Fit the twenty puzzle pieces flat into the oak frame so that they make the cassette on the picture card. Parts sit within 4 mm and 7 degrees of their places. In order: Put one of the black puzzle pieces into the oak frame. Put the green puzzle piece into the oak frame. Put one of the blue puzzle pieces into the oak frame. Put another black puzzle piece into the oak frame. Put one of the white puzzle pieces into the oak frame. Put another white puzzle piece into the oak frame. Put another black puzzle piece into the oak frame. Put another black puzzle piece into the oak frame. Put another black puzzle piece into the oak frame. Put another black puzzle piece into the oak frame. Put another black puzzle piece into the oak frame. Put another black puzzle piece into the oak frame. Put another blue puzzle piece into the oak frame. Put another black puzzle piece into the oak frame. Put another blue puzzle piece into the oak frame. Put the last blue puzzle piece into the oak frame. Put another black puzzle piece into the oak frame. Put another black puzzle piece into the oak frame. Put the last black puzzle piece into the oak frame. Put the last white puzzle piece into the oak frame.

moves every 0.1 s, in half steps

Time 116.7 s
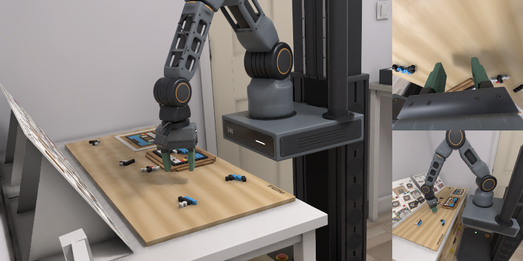C515 R483596514500600500400500506051e518479556

R509502376500416500500
R509502381497418500500
R508506391497426500500
R506512410499438499500
R505520436500456500500
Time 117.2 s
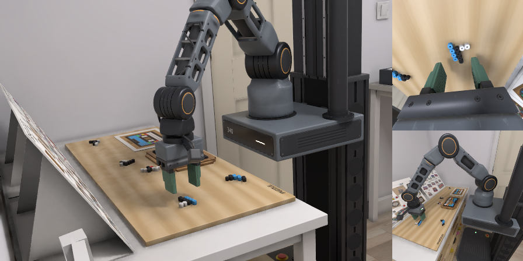C515 R485597487500600500417500444051e519490541

R502522462500474500500
R500514486497490500500
hold
hold
R500498500500500500500
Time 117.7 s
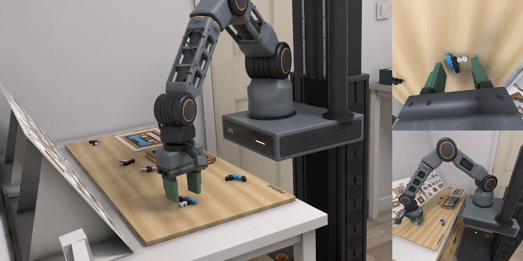C515 R486600484500600499421500438051e519493538

hold
hold
R499514499
R499524499500500500483
R499520499
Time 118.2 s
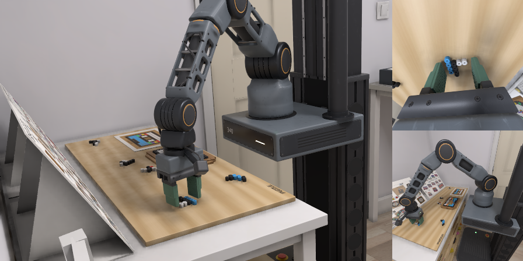C515 R485603483500600499421500438051e518495537

R500506500
hold
hold
hold
R500496500
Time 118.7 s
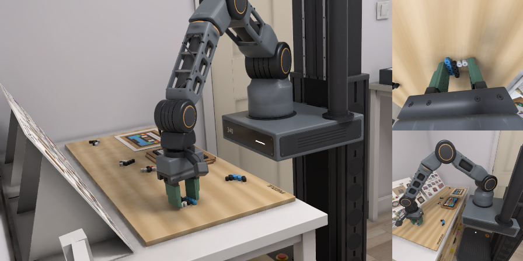C515 R485603483500600499421500438039e518496536

R500484500500500500494
R500472503
R500470517500502500500
R500474537500504500500
R500482571500506500500
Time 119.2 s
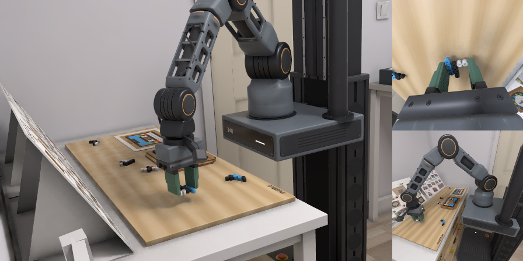C515 R485597489500600499420499440039e519490540

R498488600500508500500
R498494617500508500500
R499498619501508499500
R499500619503508500500
R498500617503510500500
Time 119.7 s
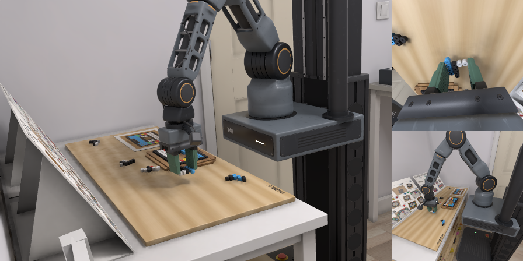C515 R485596519500600499416499446039e520479555

R498500617500510500500
R498500617500510500500
R498500620501508501500
R498500617503508500500
R498502609501508499500
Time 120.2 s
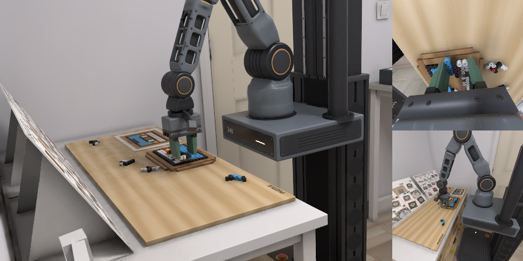C515 R484596549500600499412499453039e520472570

R498506595501508499500
R498512569
R498516544501502501500
R497512520
hold
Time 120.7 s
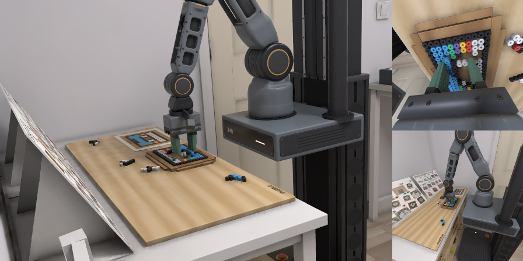C515 R484598562499600499410499456039e517472576

R500500500
hold
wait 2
R500502500
R500504500
R500508500
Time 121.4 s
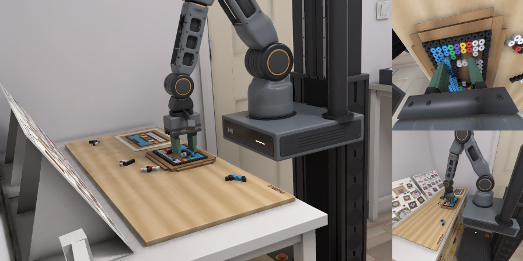C515 R484599562499600500410499456039e517472576

R500510500
R500512500
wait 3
R500500500500500500510
R500500500500500500505
hold
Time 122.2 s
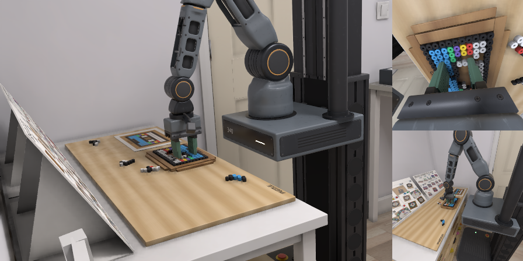C515 R484601562499600500410499456039e515473575

hold
hold
hold
hold
R500494500
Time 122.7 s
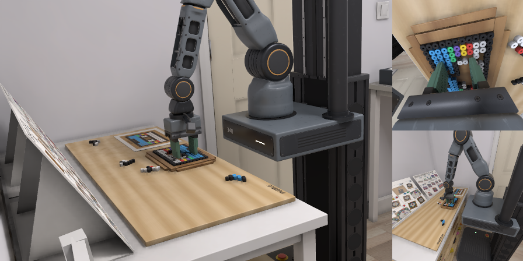C515 R484601562499600500410499456044e515473576

R501486499500500500495
R509480489500494500500
R519478473500484500500
R538482442500468500500
R557488415500454500500
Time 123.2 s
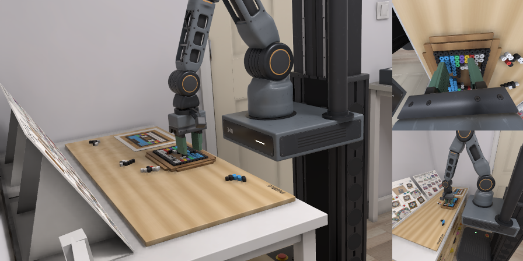C515 R490596554499600500418499442039e521470574

R568496401500446500500
R570498400500442500500
R570500400499442499500
R568500399499442499500
R564504406499448499500
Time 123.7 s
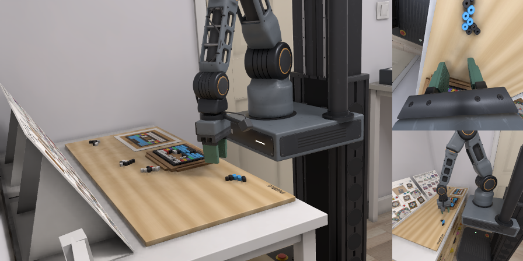C515 R508596528499600500457499410039e530471562

R557510415499454499500
R541518437499466499500
R526524461499476499500
R513518482
R504508493
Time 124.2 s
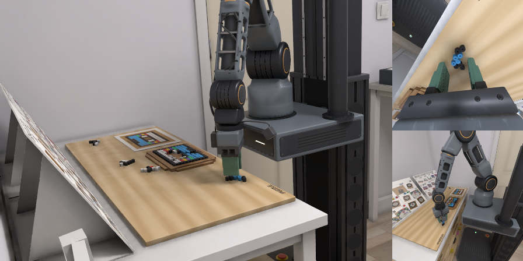C515 R516600516500600499478499402039e533475552

R501502499500500500500
hold
hold
hold
R499510501
R499522501500500500482
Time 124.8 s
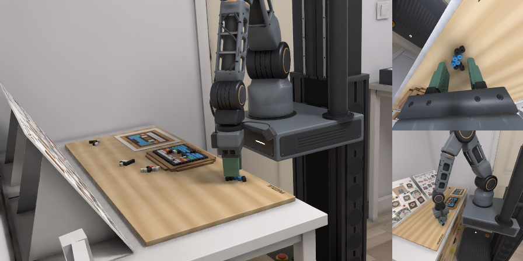C515 R516601516500600499478499402039e533476551

R499518501
hold
R500500500
hold
hold
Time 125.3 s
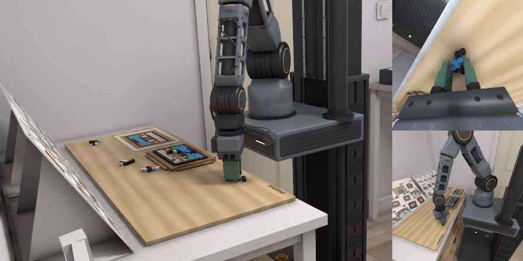C515 R516603516500600500478499402025e532477550

R500498500500500500494
R500484500
R499470501500502500500
R496468507500512500500
R491474517500524500500
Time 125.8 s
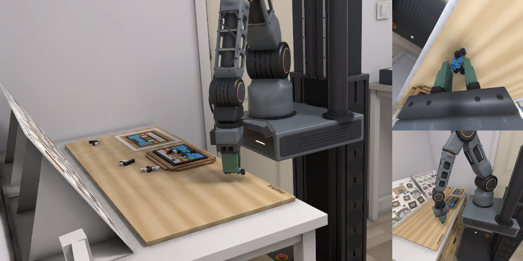C515 R515598517500600499473499404025e533474554

R484482532500548500500
R476488547500570500500
R473496555500580500500
R473500555500582500500
R473500555500582500500
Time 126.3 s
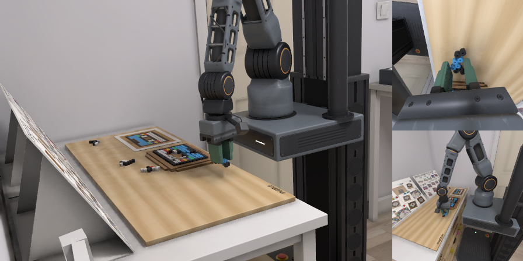C515 R509596530500600499420499440025e532471561

R473500555500582500500
R471500554500582500500
R471498554500582500500
R473500555503580500500
R473500555503580500500
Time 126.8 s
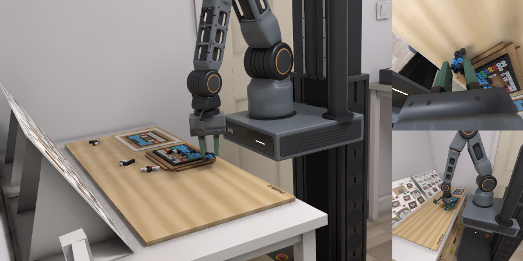C515 R502596543500600499400500502025e528469568

R473500555500582500500
R471500554500582500500
R471500554500582500500
R473500555503582500500
R473500555501582501500
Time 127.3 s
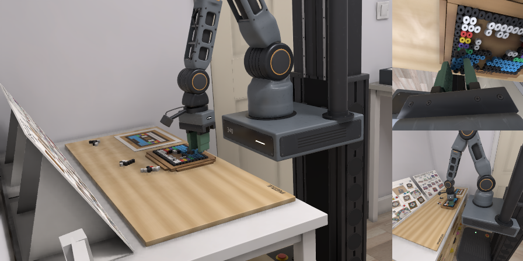C515 R494596558500600500433500574025e525469575

R474500554501580501500
R476502549500574500500
R479506544500564500500
R483512531500548500500
R489516520500530500500
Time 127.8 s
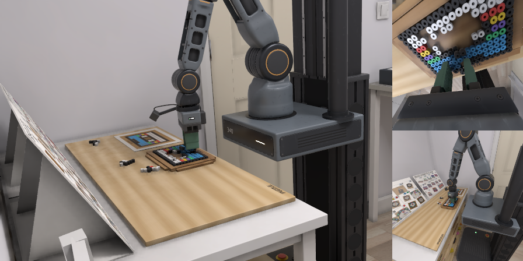C515 R489597569500600499484501599025e521469580

R494512508
R500504503501504501500
hold
hold
hold
hold
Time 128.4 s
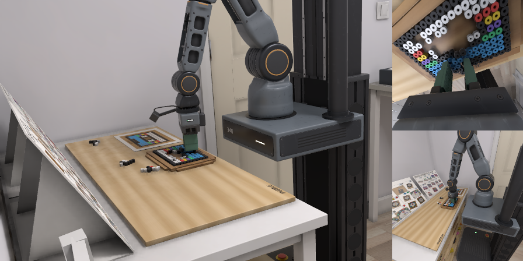C515 R488598570499600500487500599025e519470580

R500504500
R499506499500498497500
R499510499
R500510500500500500500
R500510500
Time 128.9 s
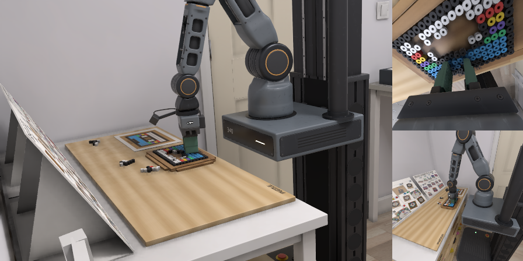C515 R488600570500600500487500599025e517471579

hold
hold
hold
R501500501500500500510
R500500500500500500505
hold
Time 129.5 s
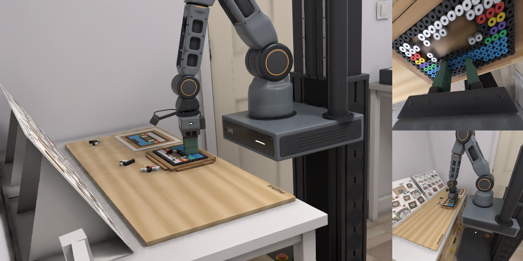C515 R488601570499600500487500599030e516472579

R500500500
hold
hold
R500498500
R500492500
R497486500500500500511
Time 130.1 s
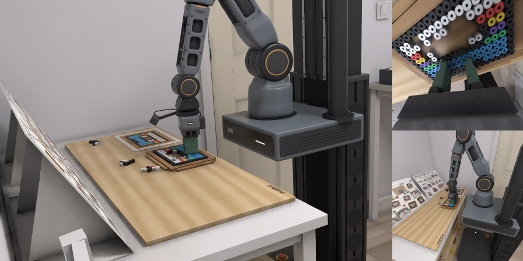C515 R488600570500600500487500599030e517471579

R482480498500492500500
R460478497500482500500
R421484491500462500500
R386490487500444500500
R364496485500436500500
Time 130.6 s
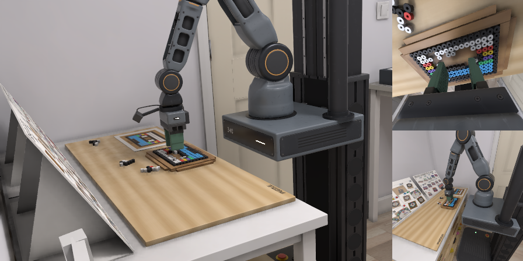C515 R477596568500600500468500595041e514473580

R363498487500434500500
R373504488500438500500
R385510490500446500500
R417518493500460503500
R446522494500474503500
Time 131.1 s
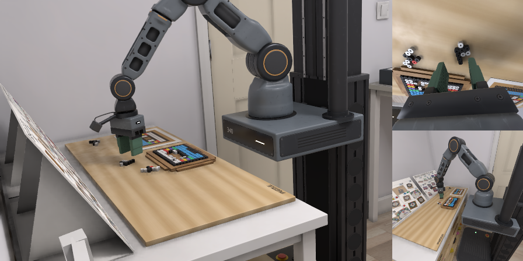C515 R443597565500600500422501563041e498485578

R475518497
R490508499500496500500
hold
hold
hold
R501512501
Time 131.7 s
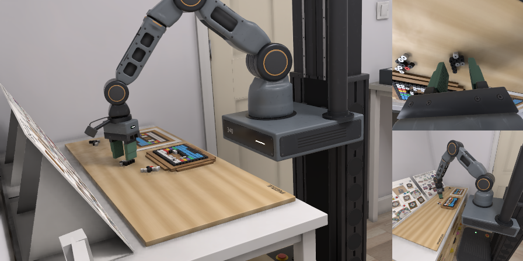C515 R439600564500600500418500558041e495488578

R501522501499500501482
R500518500
R501506499500500500500
hold
R500500500
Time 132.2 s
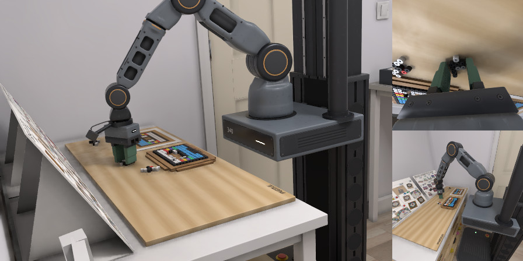C515 R440603564500600499418500558029e494489578

hold
R500498500
R500484500500500500494
R501470501
R513468504500506500500
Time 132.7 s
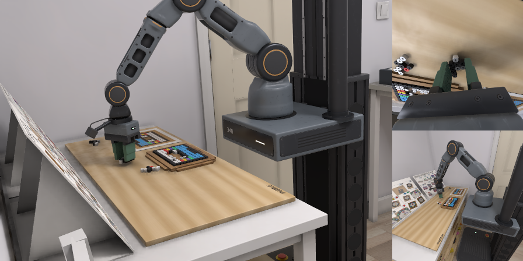C515 R440600565500600499418500558029e496488578

R530476507500514500500
R558484516500524500500
R583488524500534500500
R596494529500540500500
R596498526501540499500
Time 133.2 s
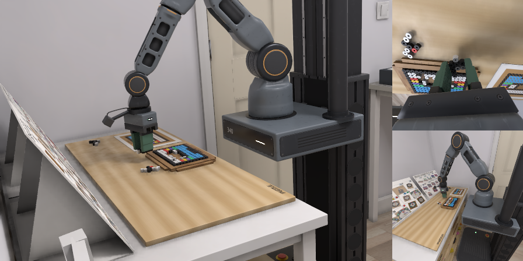C515 R456596569499600499435500576029e506478581

R589504524501536499500
R578506522500532497500
R555512516499524499500
R535516510500514500500
R517512506500506500500
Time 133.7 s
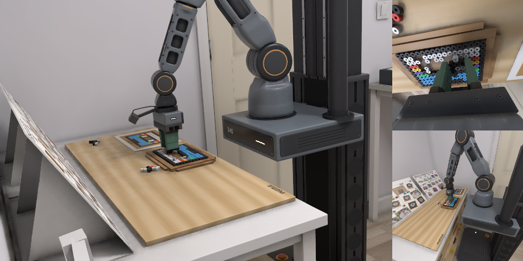C515 R473598574499600499455500589029e512473583

hold
hold
hold
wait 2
R499504499
R499508499
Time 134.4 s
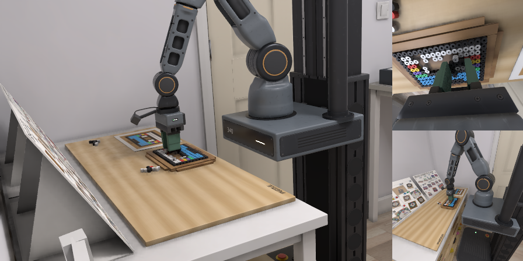C515 R474599574499600499456500590029e512474583

R499510499
R500510500
hold
R500504500
hold
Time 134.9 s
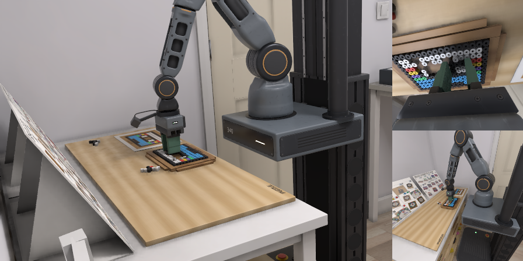C515 R473601574499600499456500590029e510475582

hold
R500500500500502500510
R500500500500502500504
hold
hold
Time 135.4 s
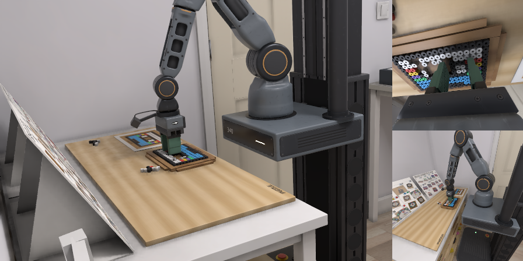C515 R473601574499600499457500590038e510475582

R500498500
R500492500
R499484501500498500519
R487480510500494500500
R470480524500486500500
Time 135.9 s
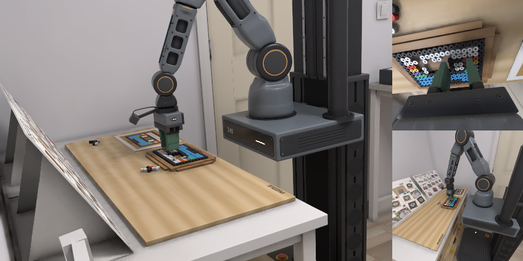C515 R472598575499600499455500589033e512474583

R439484546500472500500
R409490567500460500500
R394496580500454500500
R392498582500452500500
R391500580501452501500
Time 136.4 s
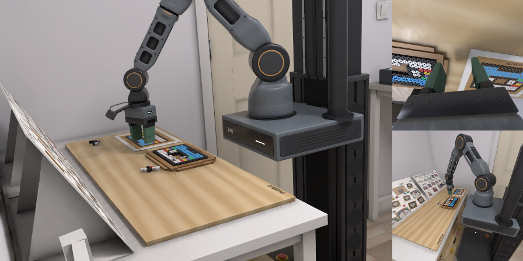C515 R450595591500600499428501569052e503479592

R389500581501452501500
R391502583501452501500
R391502583501452501500
R389502581501452501500
R391502580501452501500
